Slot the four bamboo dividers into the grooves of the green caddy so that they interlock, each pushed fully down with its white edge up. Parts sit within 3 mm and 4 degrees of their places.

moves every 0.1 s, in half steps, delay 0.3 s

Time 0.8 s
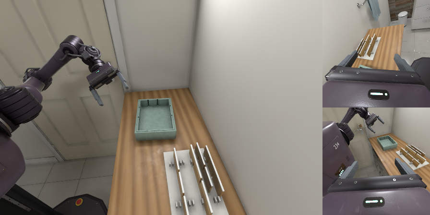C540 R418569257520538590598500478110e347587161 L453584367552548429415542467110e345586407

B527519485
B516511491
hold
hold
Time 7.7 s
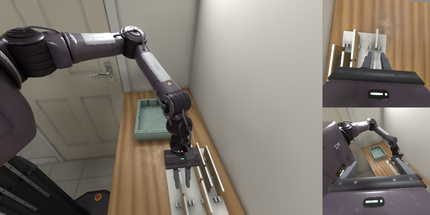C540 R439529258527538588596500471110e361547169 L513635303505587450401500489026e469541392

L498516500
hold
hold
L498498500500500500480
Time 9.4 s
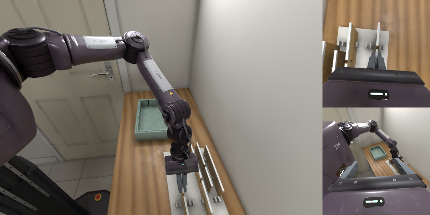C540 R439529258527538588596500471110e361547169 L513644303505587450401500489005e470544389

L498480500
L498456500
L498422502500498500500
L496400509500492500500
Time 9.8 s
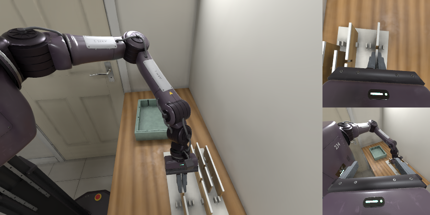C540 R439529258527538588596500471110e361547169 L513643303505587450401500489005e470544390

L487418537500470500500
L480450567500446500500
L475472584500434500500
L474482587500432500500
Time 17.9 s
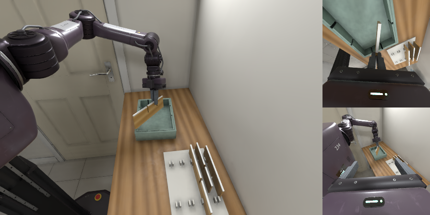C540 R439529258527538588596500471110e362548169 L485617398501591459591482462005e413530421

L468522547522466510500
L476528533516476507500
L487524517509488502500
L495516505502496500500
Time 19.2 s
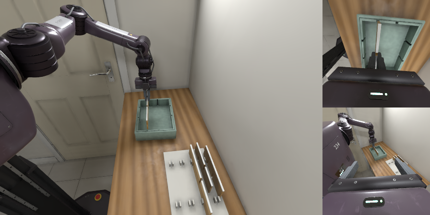C540 R439529258527538588596500471110e362547169 L474626416500599486600500505005e407526421

L496506499502500500500
L497504496504500499500
L497504494504500499500
L497506494
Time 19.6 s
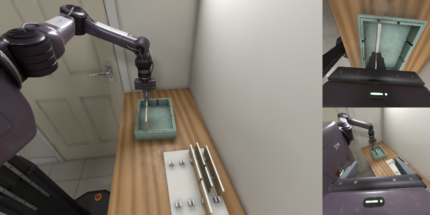C540 R439529258527538588596500471110e362547169 L473628416500599486600500505005e406526421

L497508496
L500510498498502500500
L500510498496502499500
L498512498
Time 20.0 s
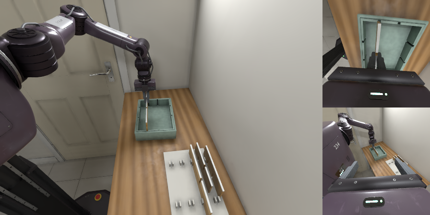C540 R439529258527538588596500471110e362547169 L473629416501599488600500506005e407526421

L500498498500500500500
hold
hold
hold
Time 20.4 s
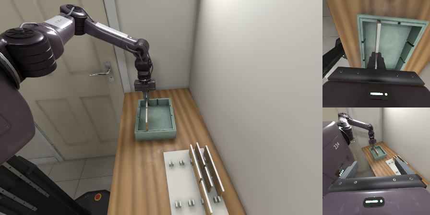C540 R439529258527538588596500471110e362547169 L473629416501599487600500505005e407526421

L496498499
hold
L496498501502500500500
L496496503502502498500
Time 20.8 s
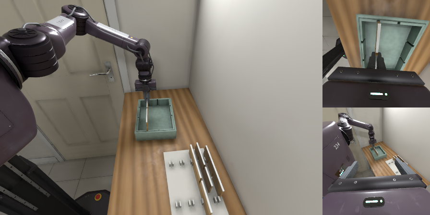C540 R439529258527538588596500471110e362548169 L474629416501599487600500505005e407526421

L494494503501502496500
L494496501501500496500
hold
L498502498
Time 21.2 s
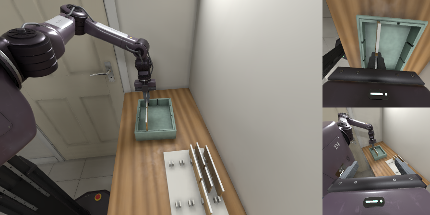C540 R439529258527538588596500471110e362547169 L473629416502599488600499504005e407526421

L500506498
L500508498
L498506498
L496506501
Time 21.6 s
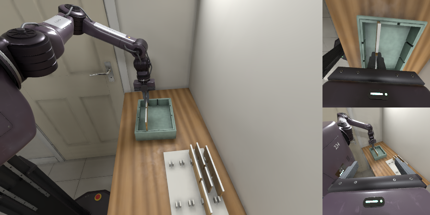C540 R439529258527538588596500471110e362547169 L473629416503599488600497505005e405526421

L496504501
L496502499
hold
hold
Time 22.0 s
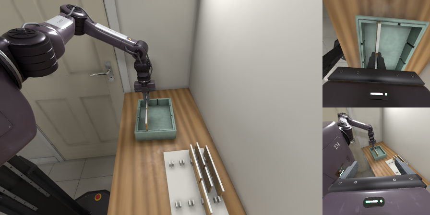C540 R439529258527538588596500471110e362547169 L473631416503599488600497504005e406526421

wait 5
L496504499
L496514499498500502500
L496520499
L496524499
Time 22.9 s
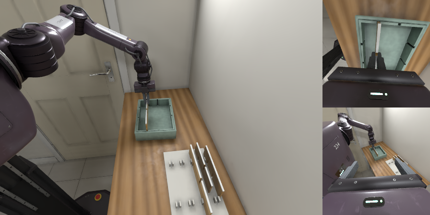C540 R439529258527538588596500471110e362547169 L473632416503599488600497505005e406526421

L496526499
L496524499
L496520499
L496518499
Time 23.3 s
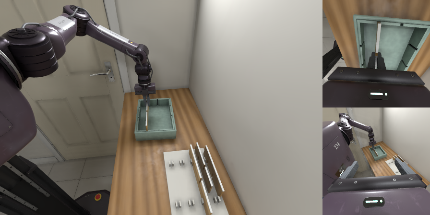C540 R439529258527538588596500471110e362547169 L473636416503599488600498505005e408527421

L496514499
L496510499
hold
hold
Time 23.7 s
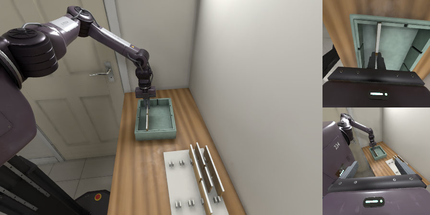C540 R439529258527538588596500471110e362547169 L473641416503599488600498505005e411528421

hold
L498498500500500500500
hold
hold
hold
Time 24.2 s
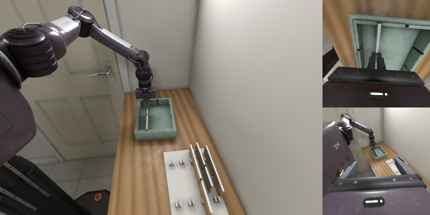C540 R439529258527538588596500471110e362547169 L473642416503599487600498505005e412528421

L498498498500500500521
hold
hold
hold
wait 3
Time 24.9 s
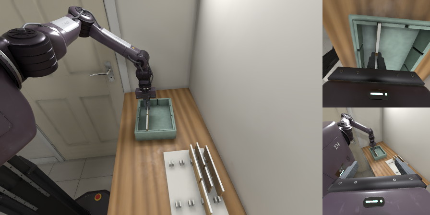C540 R439529258527538588596500471110e362547169 L473642416502599487600498505013e412528421

L496484499
L495464497
L501448482500518500500
L511440463498540498500
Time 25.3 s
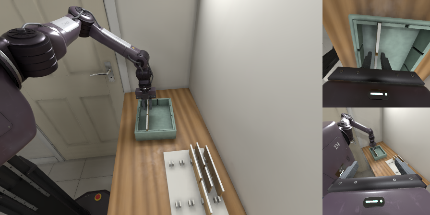C540 R439529258527538588596500471110e362547169 L473642416502599487600498505026e412528421

L522448447493556497500
L529464437493566497500e535502499
L530474433491572496500e542512498
L529476431489574496497
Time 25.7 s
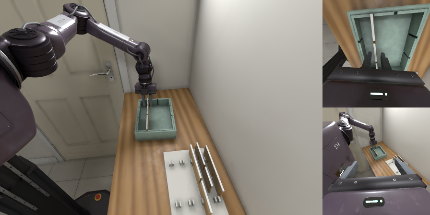C540 R439529258527538588596500471110e362547169 L475631411501599486599497484026e410525421

L528478432489572494500
L529478431489572494500
L531480431486572492500
L533482430484572493500
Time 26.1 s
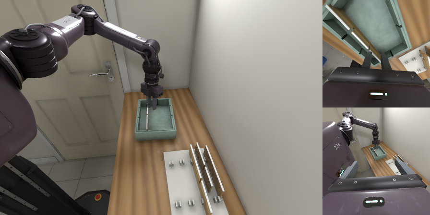C540 R439529258527538588596500471110e362548169 L482625396494598480576491435026e418526421

L535484430482570491500
L535486430480568490500
L537488428477568488497
L539488427475566486500
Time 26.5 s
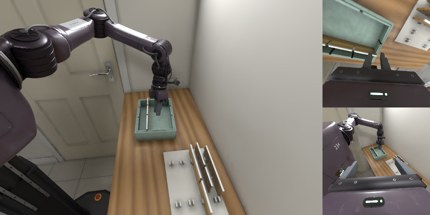C540 R439529258527538588596500471110e362548169 L490621381487596475530479407023e430529418

L541490429472564483500
L545494428472562479500
L549498427469558475496e556516465
L553500429464556472497e552512462
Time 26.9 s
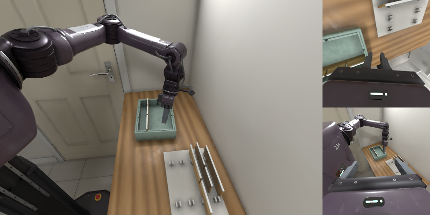C540 R439529258527538588596500471110e362548169 L499619365480592466478462410023e444534413

L558502432463550466500
L558506432462544461500
L560510433461540455500
L565514437462534450500
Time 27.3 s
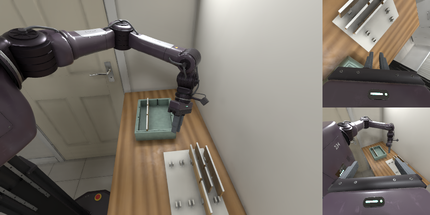C540 R439529258527538588596500471110e362547169 L511619349479585452436451441017e455537406

L566520440465526446500
L565526445467520443500
L556530454474512448500
L545534467482506459500
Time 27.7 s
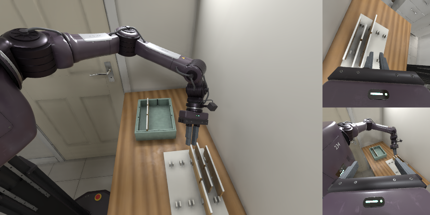C540 R439529258527538588596500471110e362548169 L525622335491574434409467476017e461542400

L527532483489502474500
L507526493496500489500
L498516500
hold
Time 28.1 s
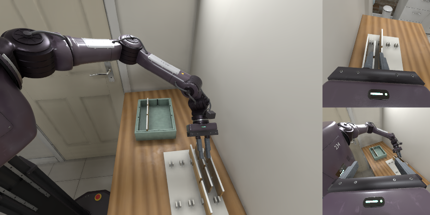C540 R439529258527538588596500471110e362547169 L536628326506563422401495489017e463548397

hold
hold
hold
hold
L500498498
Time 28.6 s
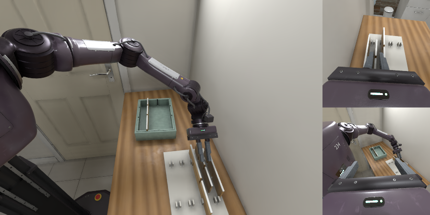C540 R439529258527538588596500471110e362548169 L537632326509561421401500489017e463551396

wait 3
L498506500
L496516501
L496528501498500498500
L496534501
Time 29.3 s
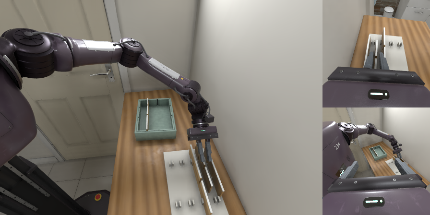C540 R439529258527538588596500471110e362548169 L538632325509561421401500489017e463551396

L496534501
L498526500
L496512499
hold
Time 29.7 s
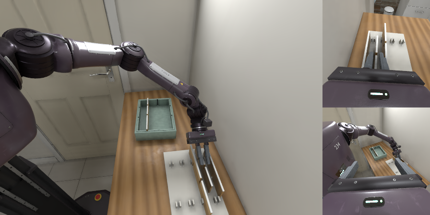C540 R439529258527538588596500471110e362548169 L538639326509560420401500489017e464554394

L498498500
L498498500500500500483
hold
hold
hold
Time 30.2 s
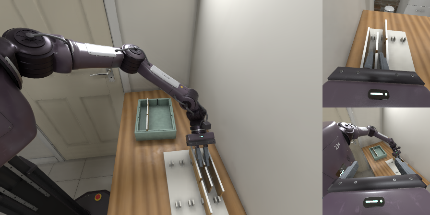C540 R439529258527538588596500471110e362548169 L538642326509560420401500489017e465556392

hold
hold
hold
hold
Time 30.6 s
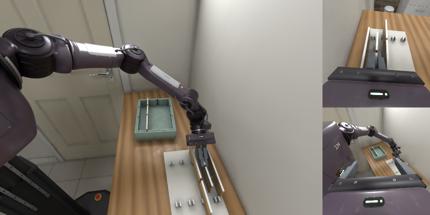C540 R439529258527538588596500471110e362548169 L538642326509560420401500489006e465556392

L498478498
L498452500
L495418505500498500500
L489398514500494500500
L471412550500476500500
L452442587500460500500
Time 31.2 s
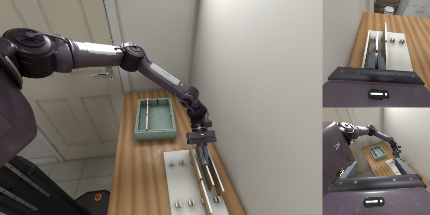C540 R439529258527538588596500471110e362548169 L538637326509560420401500488005e464553394

L441464605498452500500
L439472607498448500500
L439480607498448498500e409418534
L440484609500448498500e418428518
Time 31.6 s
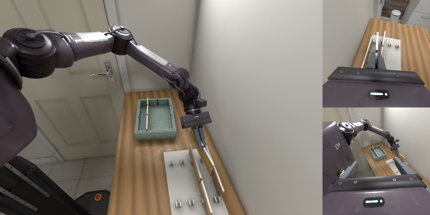C540 R439529258527538589596500471110e362548169 L532620337523561424404500471005e449540410

L442488609500448500500e424436508
L438492612500450500500e431442501
L438492614500450498500e435454498
L435498616500448500500
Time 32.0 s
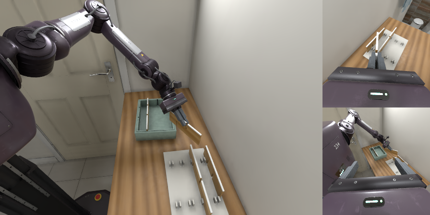C540 R439529258527538588596500471110e362547169 L519615361552560439423500436005e428521418

L434498614500448500500
L434500614500448500500
L436506612500448500500e456486492
L439512607500452500500e460496495
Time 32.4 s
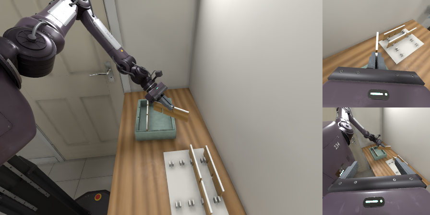C540 R439529258527538588596500471110e362547169 L506614387571560463454500411005e413510418

L448520588500460500500
L458528567502470500500
L476528535502484500500
L494522509
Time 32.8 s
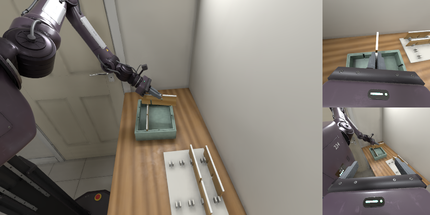C540 R439529258527538588596500471110e362548169 L492615411580560493492499400005e403506416

L498514498
L498508498
hold
hold
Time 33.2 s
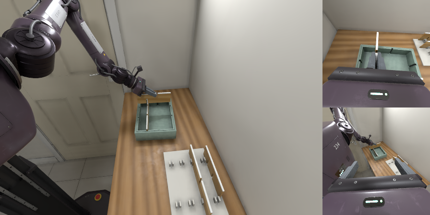C540 R439529258527538588596500471110e362548169 L487621421580560505506500400005e404510417

hold
hold
hold
L498500498
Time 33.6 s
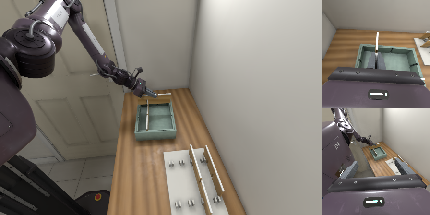C540 R439529258527538588596500471110e362548169 L487622421580560505506500400005e404511418

L498502498
L498504498
L498506498500500498500
L498508498
L498508498501500496500
L496508501
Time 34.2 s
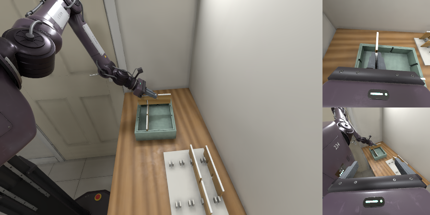C540 R439529258527538588596500471110e362548169 L487623421580560505506500400005e405511418

L496508501
L496508499500500498500
L496508499
L496508499500500498500
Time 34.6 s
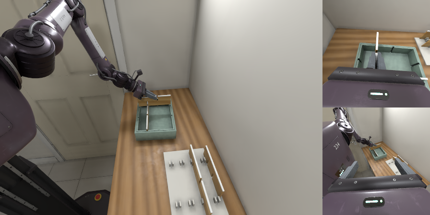C540 R439529258527538588596500471110e362548169 L487625421581558505506500400005e406514419

L496508499
L498508498500500502500
L500508498499500506500
L500504498499500506500
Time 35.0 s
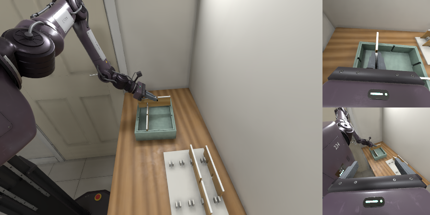C540 R439529258527538588596500471110e362548169 L486628421582557505506500400005e408516420

hold
L498498498
hold
hold
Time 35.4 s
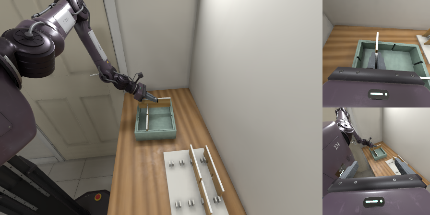C540 R439529258527538588596500471110e362548169 L487630421580560505506500400005e409516420

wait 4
L498510498
L498524498
L500532498e545524503
L498534498e559524501
L495534497e549526499
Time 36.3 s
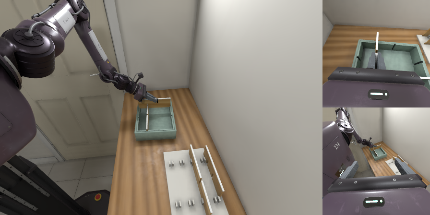C540 R439529258527538588596500471110e362548169 L487631421580560505506500400005e410517420

L497528496e540526496
L497518496e532518496
L497510496e522512498
L497504496e512506500
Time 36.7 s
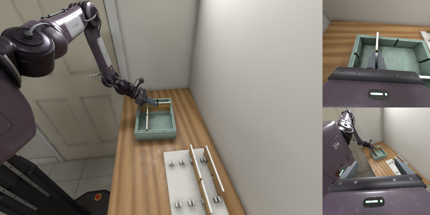C540 R439529258527538588596500471110e362547169 L487638421580560505506500400005e420523420

Re500498500 Le510504498
hold
hold
L500498500500500500500
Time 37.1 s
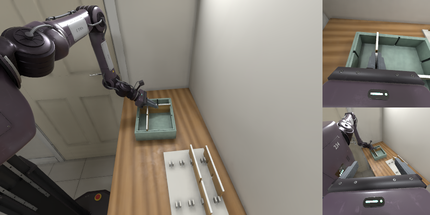C540 R439529258527538588596500471110e361547169 L487641421580560505506500400005e425525420

hold
hold
hold
L498500498500500500515
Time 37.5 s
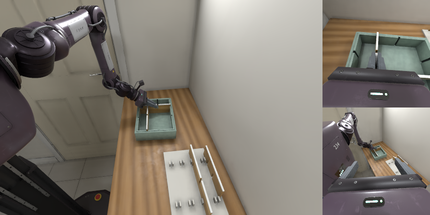C540 R439529258527538588596500471110e362547169 L487641421580560505506500400005e425525419

L498500498500500500511
hold
hold
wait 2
L496496501
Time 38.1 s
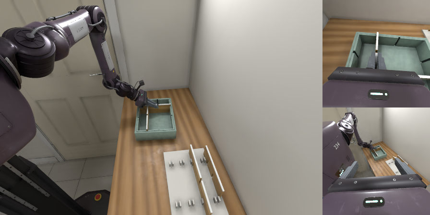C540 R439529258527538588596500471110e362547169 L487641421580560505506500400014e425525419

L496482499
L495462497e482466499
L497432493
L503406485500504500500
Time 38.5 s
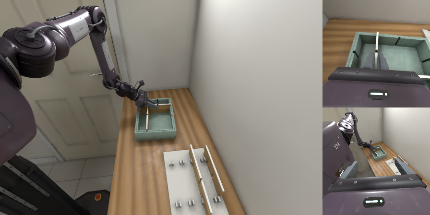C540 R439529258527538588596500471110e362547169 L487641421580560505506500400016e425525419

L521416451500520502500
L537448409501536504500
L547474387499544506500
L549486383499546506503
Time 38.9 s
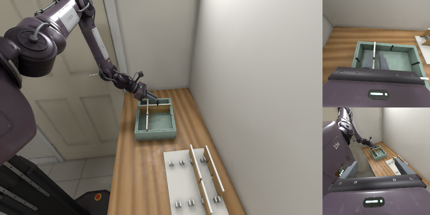C540 R439529258527538588596500471110e362547169 L488625418580560503503500400016e416513418

L549490383501546506500
L547492383501546506505
L543496384503546506500e529526505
L543498384503546506507e534538506
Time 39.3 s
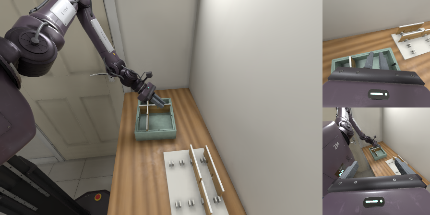C540 R439529258527538588596500471110e362547169 L498620393574564477470500405016e416506416

L545500385503546504500
L545502387503546504500
L544504388503546506500
L542506388505546505503
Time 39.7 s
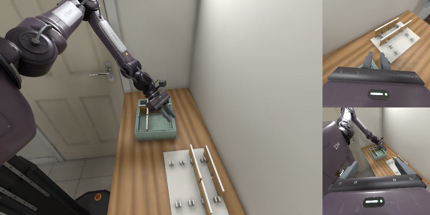C540 R439529258527538588596500471110e362547169 L509619368559567455439500421023e423512417

L542508388507544503500
L542510388505544503500
L540516392505544503500
L539520397506544501500
